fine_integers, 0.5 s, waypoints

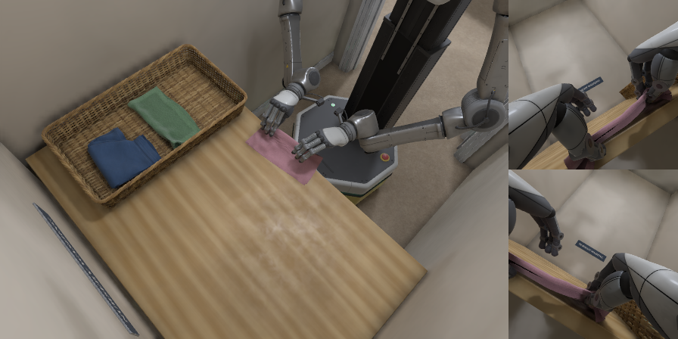R 568 9 30, 75 25 -61, 61 12 79, 0, tips 17 41 136, 26 54 136, 8 54 137, -11 52 132. L 540 137 33, 78 -12 -61, -61 1 -79, 64, tips 12 -11 134, 25 -91 135, 6 -91 135, -11 -91 131. Base. Camera 1070 496 1089, -31 -34 -89, -80 60 6
56767,935,3000,15160,19280,9987,0,1686,4116,13556,2556,5389,13567,771,5390,13687,-1117,5177,13160,53963,13712,3320,-16501,17617,-9333,6410,1210,-1098,13386,2493,-9136,13505,611,-9120,13506,-1136,-9123,13145,0,0,0

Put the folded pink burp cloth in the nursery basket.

56762,942,3001,15155,19281,9979,0,1974,6346,12765,2205,4195,13131,631,4572,13272,-1117,5194,13158,53838,14727,3359,-16760,17180,-9002,6421,1237,-1076,13387,2492,-9136,13503,606,-9034,13544,-1131,-9086,13146,4,-3,-2
